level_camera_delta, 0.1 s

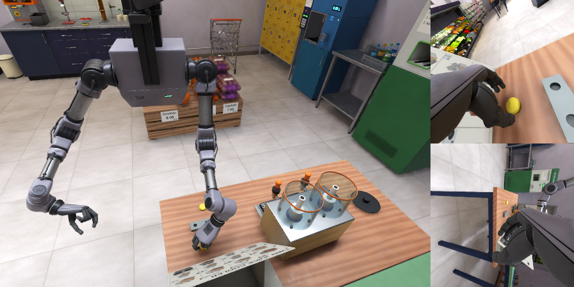R -531 904 487, 49 64 -59, 77 0 64, 36, tips 15 21 125, 23 72 125, 5 72 126, -11 40 66, -27 38 59. L -22 981 475, 0 100 0, 80 0 60, 59, tips 15 -10 124, 24 -84 125, 5 -84 125, -11 -40 66, -27 -38 59. Base. Camera 1038, 2 64 77, 100 -3 0

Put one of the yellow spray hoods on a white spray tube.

R500500500500500500499t500500500i500500501r500500500l500500500 L501519500500500500490t500494500i500505500m500505500r500500499l500499500
